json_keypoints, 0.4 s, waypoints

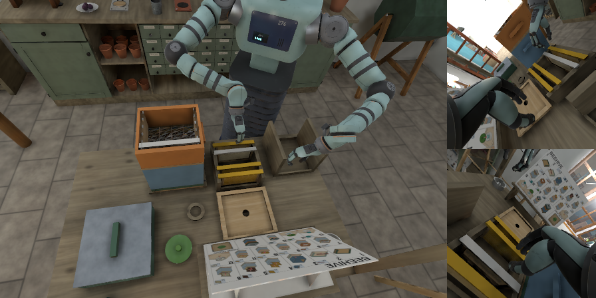R 421 5 209, 0 -1 -100, 88 48 -1, 25, tips 13 20 105, 17 58 105, 3 58 105. L 489 261 265, 0 0 -100, -49 87 0, 31, tips 12 -18 104, 18 -61 105, 4 -61 105. Base. Camera 1032 82 985, -56 -12 -82, -33 94 8
{"right": {"points": [421.4, 6.1, 328.8, 401.3, -5.7, 208.9, 441.1, 16.3, 208.7], "thumb": [12.6, 20.2, 104.5], "index": [17.5, 58.4, 105.2], "middle": [3.3, 58.1, 104.8]}, "left": {"points": [488.7, 261.1, 384.6, 476.2, 282.9, 264.5, 501.0, 238.6, 264.6], "thumb": [12.1, -17.5, 104.1], "index": [18.0, -61.0, 105.5], "middle": [3.7, -60.8, 105.3]}, "base": [0.0, 0.0, 0.000]}

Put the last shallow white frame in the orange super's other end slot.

{"right": {"points": [421.3, 4.8, 224.0, 401.8, -6.3, 103.9, 441.3, 16.0, 104.0], "thumb": [12.8, 20.7, 103.7], "index": [17.5, 58.2, 105.1]}, "left": {"points": [488.7, 260.9, 384.5, 476.1, 282.7, 264.5, 500.9, 238.3, 264.6], "thumb": [12.3, -16.8, 104.1], "index": [18.0, -60.9, 105.5]}}
